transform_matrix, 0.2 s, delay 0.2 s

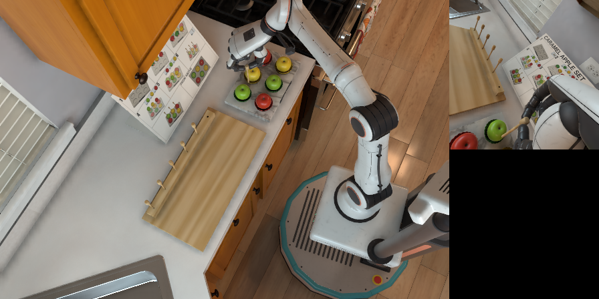R 573 -250 180, 2 1 -100, 87 49 2, 0, tips 25 51 154, 27 80 156, 9 64 89, -14 61 80, -32 59 72. Base. Camera 274 475 1460, 19 -30 -93, -93 -35 -8
matrix: -0.489 0.872 0.018 0.573 0.872 0.489 0.010 -0.250 0.000 0.020 -1.000 0.180; gripper: 0.000; thumb: 0.025 0.051 0.154; index: 0.027 0.080 0.156; middle: 0.009 0.064 0.089; ring: -0.014 0.061 0.080; little: -0.032 0.059 0.072
base: 0.000 0.000 0.000

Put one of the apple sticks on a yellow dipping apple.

matrix: -0.490 0.872 0.005 0.518 0.872 0.490 0.007 -0.333 0.004 0.007 -1.000 0.179; thumb: 0.026 0.062 0.150; index: 0.028 0.070 0.151; ring: -0.015 0.061 0.080; little: -0.031 0.059 0.072
